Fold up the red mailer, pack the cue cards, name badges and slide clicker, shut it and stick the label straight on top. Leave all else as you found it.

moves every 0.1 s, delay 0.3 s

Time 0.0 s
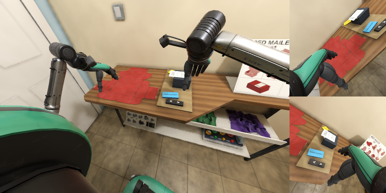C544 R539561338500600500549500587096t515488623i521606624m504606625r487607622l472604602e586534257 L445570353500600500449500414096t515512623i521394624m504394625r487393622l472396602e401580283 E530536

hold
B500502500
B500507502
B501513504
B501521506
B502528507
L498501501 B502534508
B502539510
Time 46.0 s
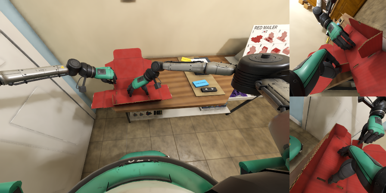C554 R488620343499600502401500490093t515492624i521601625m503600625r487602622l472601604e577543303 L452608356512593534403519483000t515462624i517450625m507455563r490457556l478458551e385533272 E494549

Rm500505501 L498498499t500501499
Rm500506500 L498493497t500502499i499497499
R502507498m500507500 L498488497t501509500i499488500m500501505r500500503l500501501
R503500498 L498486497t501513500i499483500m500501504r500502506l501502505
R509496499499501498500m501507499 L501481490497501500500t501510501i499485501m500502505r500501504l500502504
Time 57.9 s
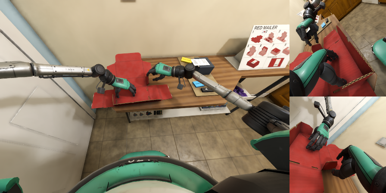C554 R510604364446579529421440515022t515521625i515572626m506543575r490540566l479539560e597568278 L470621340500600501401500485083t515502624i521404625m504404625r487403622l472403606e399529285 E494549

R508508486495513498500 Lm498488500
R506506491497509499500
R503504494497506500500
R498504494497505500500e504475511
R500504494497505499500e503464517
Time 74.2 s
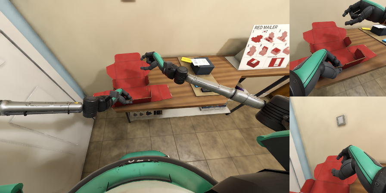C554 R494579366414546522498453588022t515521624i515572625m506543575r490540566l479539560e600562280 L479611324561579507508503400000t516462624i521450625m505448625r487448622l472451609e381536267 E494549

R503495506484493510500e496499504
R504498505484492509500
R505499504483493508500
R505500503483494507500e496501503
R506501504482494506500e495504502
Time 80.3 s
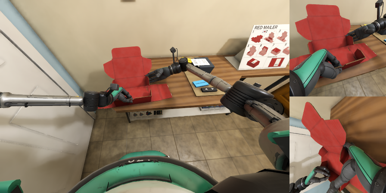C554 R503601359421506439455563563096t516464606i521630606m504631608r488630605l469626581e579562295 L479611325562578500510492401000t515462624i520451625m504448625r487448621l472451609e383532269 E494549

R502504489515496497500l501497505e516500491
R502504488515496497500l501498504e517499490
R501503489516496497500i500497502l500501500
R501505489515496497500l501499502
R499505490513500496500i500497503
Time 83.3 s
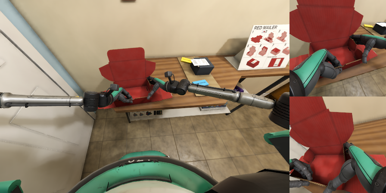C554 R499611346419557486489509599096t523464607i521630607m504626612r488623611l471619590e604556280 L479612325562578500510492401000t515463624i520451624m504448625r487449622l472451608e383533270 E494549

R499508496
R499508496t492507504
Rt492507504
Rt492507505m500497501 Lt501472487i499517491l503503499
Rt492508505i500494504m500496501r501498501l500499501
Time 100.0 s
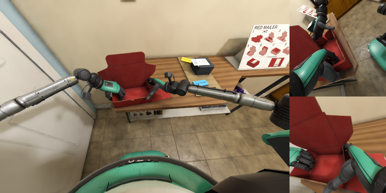C554 R498611344419557485488509599096t524466610i520626611m504625613r487621613l471616593e605557279 L458617331496600499402496479029t515473623i521432624m504426625r487426621l473429609e385558262 E494549

Lt501491498i500508499m500503500r500501500l499502500
L497502500t501489497i500510498m500503499l499503500
L497502500t501488497i499511497m500504499r500501500
L497502500t501487497i499513497m500504499r500501500l500502500
L497502500t501486496m500504499r500502500
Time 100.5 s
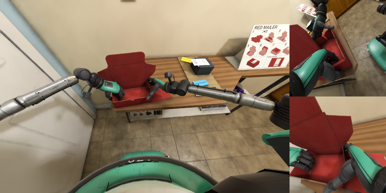C554 R498611344419557485488509599096t524466610i520626611m504625613r487621613l471616593e605557279 L457617331495600499402495479024t515470623i521432625m504430625r487427621l473432609e385557262 E494549

L497501500t501485495i500514496m500504499l500501500
L497502500t501485495m500505499r500502500
L497502500t501484495i499515496r500502500
L496502499t501483494i499516495
hold
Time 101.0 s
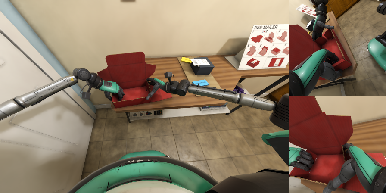C554 R498611344419557485488509599096t524466610i520626611m504625613r487621613l471616593e604557279 L456617330496600499402495479021t515468623i521433625m504431625r487429621l472434609e385557262 E494549

L496502500t502482493i500517495m500506498r500502500
L496502500t502481493i499518495
L495501500t502480493i499519494m500507498r500503500
Lt502479492
Lt502478491i500520493m500508497r501504499
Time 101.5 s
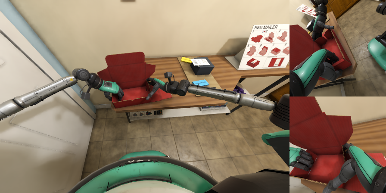C554 R498611344419557485488509599096t524466610i520626611m504625613r487620613l471616593e604557279 L456617330496600499402496479020t515467623i521433625m504431625r487431621l472435609e384557262 E494549

Lt502477491i499521493m500509497r501504499l500502500
Rt491504502 Lt502477491i499520493
L499500501
Lt503479491i500515495m500504500r500502500l500503500
Li500516494
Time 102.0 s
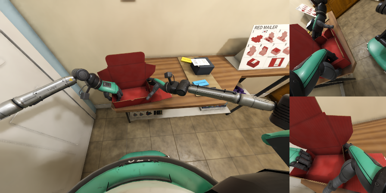C554 R498611344419557485488509599096t524466610i520625611m504625613r487620613l471616593e605557279 L455617330495600499402495479008t515462622i520440624m504438623r488435620l472436609e384557261 E494549

Rt492506504 Li500517493m500504499l500503500
Ri501498502 Lt502477490i499518493m500505499r500501500l500503500
R501508495502503500500 L501499501501503502500r500501500
R503506487502509500500t491504502i501498501e504527472 L501498503501509505500
R505505480502514500500t491502501i500498501 L501498505502514507500
R505506479502517500500 L502498506502516508500
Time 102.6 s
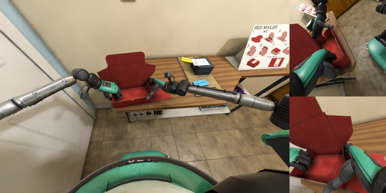C554 R498611344419557486489509599096t524468611i520625611m504625613r487620613l471616593e605557278 L455617330495600499402495479004t516460622i522442624m504440623r488438620l472440609e384557261 E494549

R504507479501517500500t492502500 L502499505501516508500t502474488i498519492m500506498r500501500l500502500
R503507479501517501500t493501500i500499501 L502500506501516508500
R502507479501517501500 L503500506500516509500
R501507479501517500500t493504502i500497501 L504500506500515509500
R501508480501516500500t493505503i500497502 L505501506500515509500
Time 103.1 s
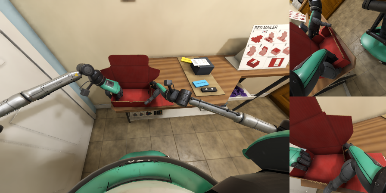C554 R500611337419558504510508599096t522467611i521626610m505626613r487620613l471616593e606570262 L455617332484599504401484501004t515461623i520442625m504441624r488439620l472442609e388557267 E494549

R500509480501516500500e485523470 L506505506499515509500
R500509485501513500500t493507504i500497502m499496501e486518476 L505506504499512507500t506472487m501504498r500501500
R499508492e491511486 L502506502
R499508498501503499500t492505503e495505493
L498505498500500501500
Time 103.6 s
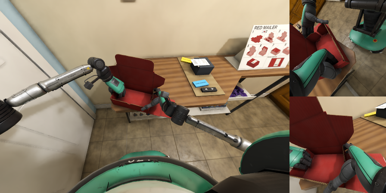C554 R501611327422557527538508592096t523467610i521627610m504626613r487620614l471616593e601582247 L457616336471595511409469528005t512462623i516443624m504442624r488439620l472443609e396556277 E494549

R499508500502501499500t492505503m500496502 L498505498
hold
Rt492504502
Rt495503502i500498502m500497501r500501499l500501499
Rt494500500i500500499m499500499r500505496l499504496
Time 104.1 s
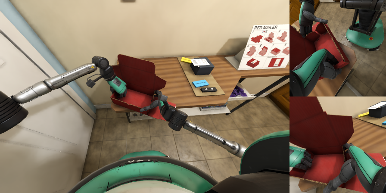C554 R501612325424557531543509590096t523468611i520626610m504626613r487620614l471616593e600584244 L457617337469594513412467533005t513463623i516444624m504442623r488440620l472443609e398555278 E494549

Rt494498497i501503497m499503496r501508494l499507493
Rt493496495m499504495r501508493l498507492
R499507500t492497496i500503498r500506494l499505494
Rt488499498
Rt487500499
Rt486501499r500501500 Lt505471486i504519492m500503499r500501500
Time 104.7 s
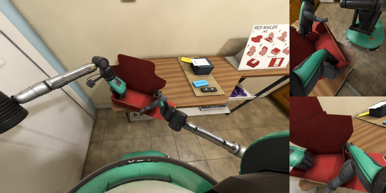C554 R501612325424557531543509590096t524463606i521629607m504630609r488628607l470623586e600584244 L457617337469594513412467533005t513463623i516444624m504442623r488440620l472443609e398555279 E494549

R503505501t486502500
R507501499t487502500 Li501518492
R511499498t486502500 Li494514494r500501500
R513497497
R516494499t490502501
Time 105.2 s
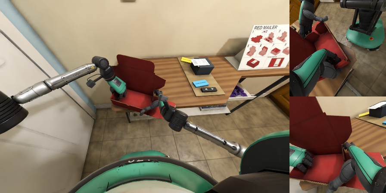C554 R501611325424557531543509590096t519462605i521630607m504631608r487631605l469625583e600583244 L457617337469594513411467532005t518463624i528444625m504443623r488441620l472443609e398556278 E494549

R520489503t500501501 Li496517493r500501500
R524488506t507500501 L500501499500500501500
R525487507t508499501
R520490506e517476504 L500501500i498518492r500501500
Rt503500500
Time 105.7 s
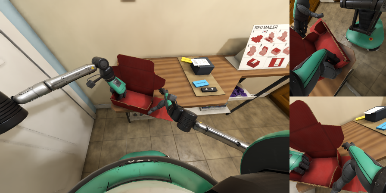C554 R510607324425557532544507590096t507464605i521630607m504631608r487631605l469625583e607577242 L457618336469594512411467533005t515462623i522442625m504442624r488442620l472443609e398556278 E494549

R502499501
hold
Lr500502499
Rt500500501i500498501
Rt500505506i500493507m500496504r500499501
Rt501512511i500488511m500489510r500493506l500497504
Rt500519513i500483513m500486512r500489510l501490511
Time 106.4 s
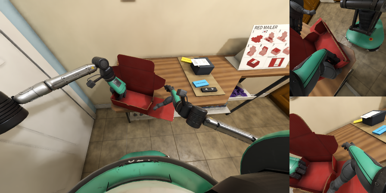C554 R516604326425557532544507590096t515464606i521630607m504631608r487631605l469625583e613569243 L457618336469594511411467532005t515462623i523443625m504442624r488442620l472443609e398556278 E494549

Rt500518511i500484510m500484511r500480514l501487514
Rt501513507i500489506m500490507l502485513
Ri500493503m500490505r500489506
Rt499503501i500496502r500494503l501494504
Rt499501500
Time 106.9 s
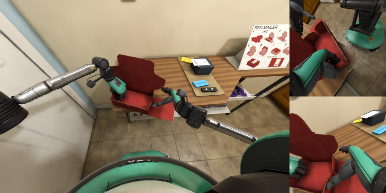C554 R516604326425557532544507590096t515483621i521611622m504614621r487615617l470614595e613569243 L457618336469594511411467532005t515462623i523443625m504442624r488443620l472443609e398556278 E494549

R502499499501497498500t499506502i500489502m500493501r500492501l500496502
R504498498504492493500t500511501i500488501m500488500r500488500l500493504
R506497497506488490500t500516501i500488500m500487500r500488500l500490505 Lt504472487i497519492m500503499
R506497497507486489500i500489500m500488500r500488500l500489504
R506497497507486489500t500510499i500487500m500488500r500488500l500490503
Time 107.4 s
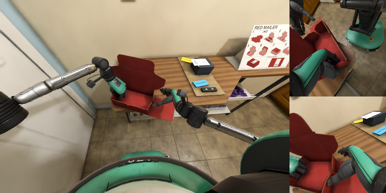C554 R516604326425558532543506590096t515489623i521604625m504606625r488605622l472602604e614568243 L457618336469594511411467532005t515462623i523443625m504442624r488443620l472443609e398556278 E494549

R507498497507487489500t500506500i500494500m500488500r500488500l500493501
R507497497507487489500t500506500i500495500m500495500r500495500l500495500
R506497496507486489500t500506500i500497500m500495500r500496500 Lt500471486i492519491
R506497496507486489500t500508500i500495500m500499500l500498500
R506497497507487489500t500501500i501498500m500498500
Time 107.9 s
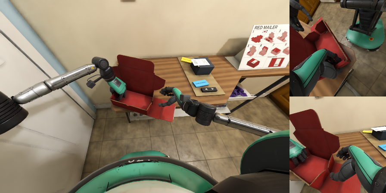C554 R520603324432570522518487598060t515508624i521584625m504583625r488583622l472585609e619556246 L457618336469594512411467532005t518463624i528444625m504442623r488443620l472443609e398556278 E494549

R506497497506487489500t500506500i500497500m500498500 Li491520490
R505498496506487489500t500499500i500501500m500499500
R505497496507486489500i500501500
R506497496507486489500
R506497496507487489500
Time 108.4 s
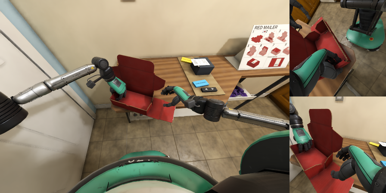C554 R524602322442580515490474596049t515516624i521579625m504581625r488581622l472583609e623544248 L457618336469594512411467532005t517463624i527444625m504442623r488443620l472443609e398556278 E494549

R506498496506487490500
R506498496506487490500
R506498496507487489500 Li493522490m501502500r500502499
R506499494508486489500
R506499492508486490500
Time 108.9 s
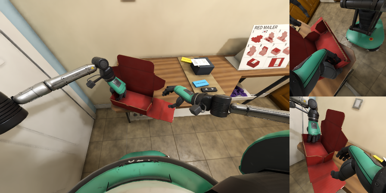C554 R527601319456589513462468586051t515514624i521580625m504580625r488581622l472583609e624535249 L457618336469594512411467532005t517463624i526444625m504442623r488443620l472443609e398556278 E494549

R507500491509487490500
R508502488510488491500 Li496521490m500503499
R508503487510491494500
R506504488508495499500
R505505489505499502500
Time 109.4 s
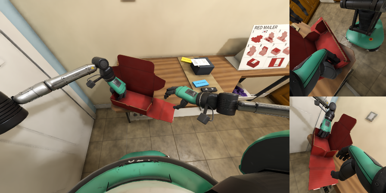C554 R531601316469593519436465569051t515514624i521580625m504580625r488581622l472583609e624527248 L457618336469594511411467533005t515463623i523443625m505442624r488443620l472443609e398556278 E494549

R504506488504500504500
R504506488505500504500
R503506488505500504500
R503508486505500504500 Li496522489r501503499
R504510483507501506500
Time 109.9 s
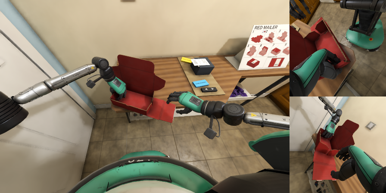C554 R534603310468590528433457560051t515514624i521580625m504580625r488581622l472583609e625526242 L457618336469594511411467533005t515463623i524443625m505442624r488443620l472443609e398556278 E494549

R504510481508501508500e501503493
R504511477509502510500 Lt505472487i499519491r500502499
R505514474510502512500
R506517470511502513500
R506517469512503513500
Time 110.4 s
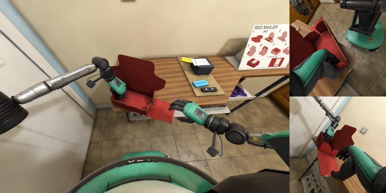C554 R536607302459582540439443555051t515514624i521580625m504580625r488581622l472583609e625527237 L457618336469594511411467533005t513463623i520444625m505442624r489443620l472443609e398556278 E494549

R506517469513503513500
R506517470513503513500
R505513477510502511500
R503507489
hold
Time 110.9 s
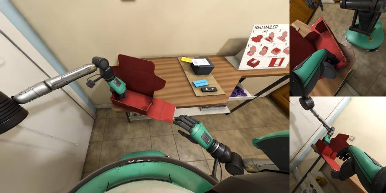C554 R538615287445560558458420543051t515514624i521580625m504581625r488581622l472583609e624536244 L457618336469594511411467533005t513463623i520443625m504441624r488443620l472443609e398556278 E494549

Lt507471487i500518492
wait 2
Li499520491
hold
R500499501 Li500518492
Li503515494
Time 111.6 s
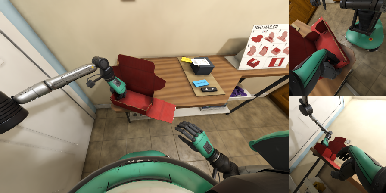C554 R539617283441552562465414538051t515514624i521580625m504581625r488581622l472583609e623544249 L457618336469594511411467533005t514463623i521443625m505441624r488443620l472443609e398556278 E494549

hold
Li501518493
R499502499
R498513497
R496525494501501500500 Lt505472487i500519491m500504498
R495531492
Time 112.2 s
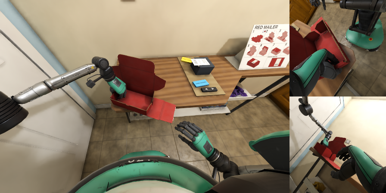C554 R539617283442552562465414538051t515514624i521580625m504581625r488581622l472583609e623543249 L457618336469594511412467533005t514463623i519443625m505441624r488443620l472443609e398556278 E494549

R495531493 Li498521490
R497529496 Lt500471487i494523489m500503499
R499526500 Li496522489
R498516512 Lt504472487i501518492
R496505526e495502510
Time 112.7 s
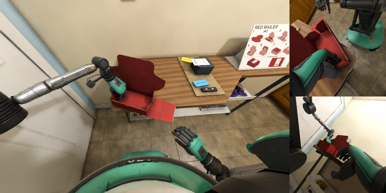C554 R537629280442551563465414537051t515514624i521580625m504581625r488581622l472583609e618555254 L457617336469594512411467533005t518463624i524443625m505442624r488443619l472443609e398556278 E494549

R494499532e497497511
R495498532e498497510
R495498532
R495497530
R496491519
